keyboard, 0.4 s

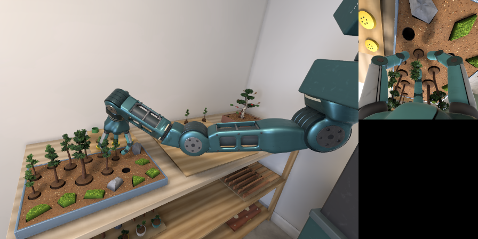R -215 396 599, -8 100 4, 32 7 -94, 46, tips 0 -31 152, 27 16 153, -27 16 152. Base. Camera 477, 4 37 93, 99 -10 0

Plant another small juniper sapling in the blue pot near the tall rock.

> d1 r63 w2
